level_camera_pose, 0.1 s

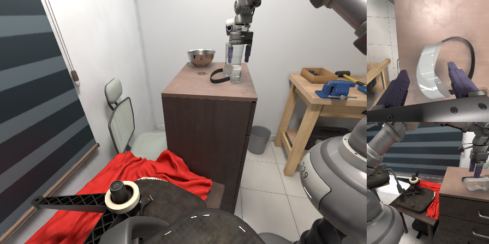R 262 199 885, 0 100 -1, -100 0 -2, 72. Camera 1434, -2 53 85, 100 4 0
R566550471500600499400500498072

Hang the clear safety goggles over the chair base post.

R567550473500600500400500498072
